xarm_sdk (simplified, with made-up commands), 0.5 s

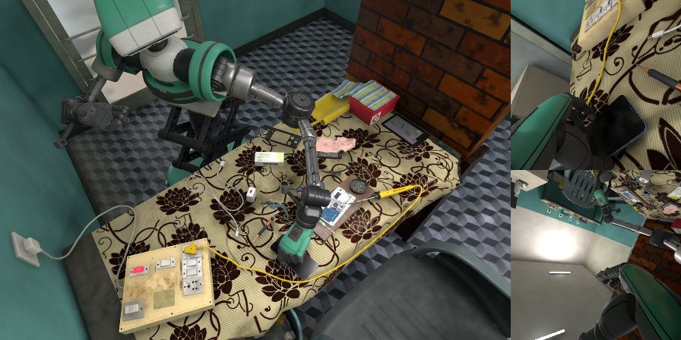R 475 109 415, 21 56 80, -27 82 -51, 96, tips 15 -12 123, 21 106 124, 4 106 125, -13 107 122, -28 104 102. L 474 656 14, 9 19 -98, -93 36 -1, 42, tips 14 -7 124, 15 -85 125, 6 -44 70, -10 -40 62, -21 -40 56. Camera 799 754 937, -50 -30 -81, -44 90 -7
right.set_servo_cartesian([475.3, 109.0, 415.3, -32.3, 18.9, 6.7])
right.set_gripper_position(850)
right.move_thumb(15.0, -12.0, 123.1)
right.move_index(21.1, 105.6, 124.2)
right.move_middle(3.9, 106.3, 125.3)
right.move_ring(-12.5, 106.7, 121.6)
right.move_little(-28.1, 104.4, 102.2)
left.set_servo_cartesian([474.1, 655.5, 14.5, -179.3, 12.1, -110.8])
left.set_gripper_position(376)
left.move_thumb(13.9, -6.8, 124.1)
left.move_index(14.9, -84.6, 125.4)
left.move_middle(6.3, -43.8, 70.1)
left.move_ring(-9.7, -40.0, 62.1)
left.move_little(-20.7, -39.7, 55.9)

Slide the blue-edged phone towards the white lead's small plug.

right.set_servo_cartesian([475.8, 109.4, 415.1, -32.3, 19.0, 6.7])
left.set_servo_cartesian([491.7, 647.8, 12.5, -179.2, 12.1, -111.1])
left.set_gripper_position(244)
left.move_thumb(16.0, -22.3, 123.2)
left.move_index(15.6, -73.6, 124.7)
left.move_middle(6.3, -43.8, 64.7)
left.move_ring(-9.6, -40.9, 57.0)
left.move_little(-21.1, -40.7, 52.4)
